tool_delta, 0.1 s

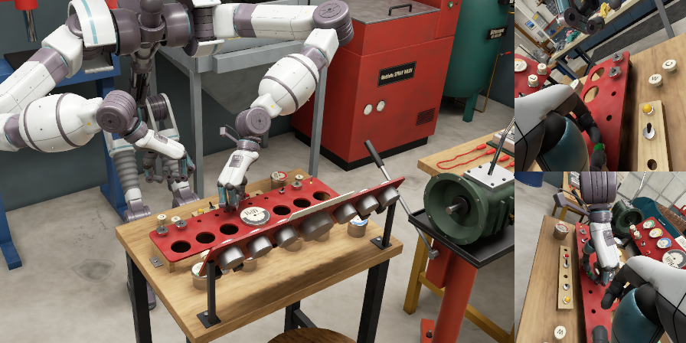R -216 825 1306, 0 100 0, 100 0 5, 15, tips 24 33 133, 26 83 136, 9 54 93. L -41 933 1349, 9 99 -9, 41 5 91, 4, tips 23 -39 133, 27 -72 135, 9 -55 80. Base. Camera 1806, 1 51 86, 100 -3 0

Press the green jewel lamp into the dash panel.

R498501501500500500499t500500499i500499499m500501500 L501502519499500500496t504474487i505523486m500500500 B500500500
